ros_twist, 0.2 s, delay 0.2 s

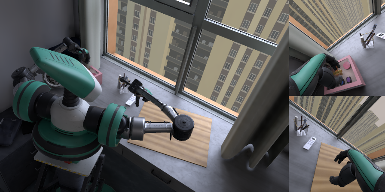R 390 -250 1033, 0 0 -100, 91 -41 0, 50, tips 15 14 125, 24 79 126, 7 79 125, -10 40 66, -21 39 60. L 615 222 1029, 0 -1 -100, -96 29 -1, 26, tips 15 -26 124, 24 -68 126, 6 -67 125, -10 -40 65, -22 -40 58. Base. Camera -660 -425 2046, 73 11 -67, 26 -96 13

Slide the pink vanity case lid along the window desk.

right_twist: {linear: {x: 0.000, y: 0.000, z: 0.000}, angular: {x: 0.00, y: 0.00, z: 0.00}}
right_gripper: {position: 0.049}
right_thumb: {thumb_x: 0.000, thumb_y: 0.000, thumb_z: 0.000}
right_index: {index_x: 0.000, index_y: 0.000, index_z: 0.000}
right_middle: {middle_x: 0.000, middle_y: 0.000, middle_z: 0.000}
right_ring: {ring_x: 0.000, ring_y: 0.000, ring_z: 0.000}
right_little: {little_x: 0.000, little_y: 0.000, little_z: 0.000}
left_twist: {linear: {x: -0.107, y: -0.071, z: 0.012}, angular: {x: 0.04, y: 0.00, z: 0.24}}
left_gripper: {position: 0.026}
left_thumb: {thumb_x: 0.000, thumb_y: 0.000, thumb_z: 0.000}
left_index: {index_x: 0.000, index_y: 0.000, index_z: 0.000}
left_middle: {middle_x: 0.000, middle_y: 0.000, middle_z: 0.000}
left_ring: {ring_x: 0.000, ring_y: 0.000, ring_z: 0.000}
left_little: {little_x: 0.005, little_y: 0.005, little_z: 0.003}
cmd_vel: {linear: {x: 0.000, y: 0.000}, angular: {z: 0.00}}
